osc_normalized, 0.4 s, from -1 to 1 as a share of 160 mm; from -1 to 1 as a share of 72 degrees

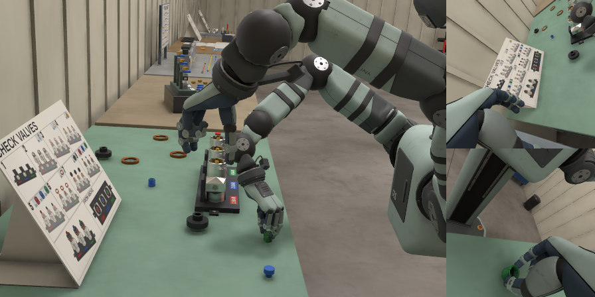R 405 -5 24, 0 0 -100, -74 67 -1, 7, tips 13 26 105, 13 56 105, 5 37 59, -8 33 52. L 504 348 315, -1 0 -100, -82 57 1, 66, tips 13 0 105, 20 -79 106, 5 -78 106, -8 -34 55. Base. Camera 409 1093 547, 10 -95 -29, -99 -12 5

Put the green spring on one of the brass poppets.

[0.006, -0.015, 0.121, -0.001, 0.001, -0.021, 1.00, 0.000, 0.000, 0.000, 0.000, 0.000, 0.000, 0.000, 0.000, -0.007, 0.000, 0.006, -0.003, 0.002, 0.002, -0.001, 0.000, 0.000, 0.000, -0.64, 0.000, 0.000, 0.000, 0.000, 0.000, 0.000, 0.000, 0.000, 0.000, 0.000, 0.000, 0.000, 0.000, 0.000, 0.000]
